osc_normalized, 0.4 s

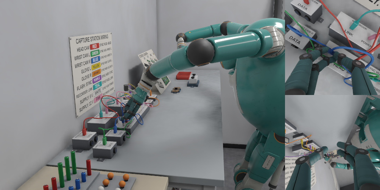R 415 -308 1005, -12 74 -67, -97 7 25, 23, tips 0 -21 145, 12 19 147, -12 19 147. L 607 301 872, 55 18 -82, 46 -88 11, 0, tips 0 9 143, 12 -16 148, -12 5 141. Base. Camera 229 1506 1275, 23 -94 -24, -97 -23 -3

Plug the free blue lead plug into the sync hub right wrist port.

[0.000, 0.000, 0.000, 0.000, 0.000, 0.000, 0.64, 0.000, 0.000, 0.000, 0.000, 0.000, 0.000, 0.000, 0.000, 0.000, 0.008, -0.006, -0.021, 0.000, 0.000, 0.000, 1.00, 0.000, 0.000, 0.000, 0.000, 0.000, 0.000, 0.000, 0.000, 0.000, 0.000, 0.000, 0.000]
